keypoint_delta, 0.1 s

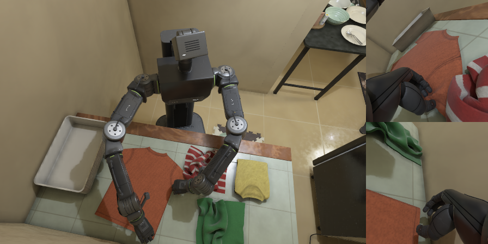R -137 996 -12, -15 98 -14, 66 0 -75, 28, tips 13 19 104, 18 59 105, 3 60 105, -10 60 102, -23 62 92. L 10 1035 180, 0 100 0, 99 0 -12, 14, tips 12 -26 104, 17 -53 105, 3 -52 105, -10 -51 102, -23 -53 91. Base. Camera 1909, 2 89 46, 100 -2 0

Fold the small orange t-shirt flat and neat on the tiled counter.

R500500500503500496497500503t499499500i500500500m500500500r500500500l500500500 L496503500493500502508500500t500496500i500504500m500505500r500505500l500505500
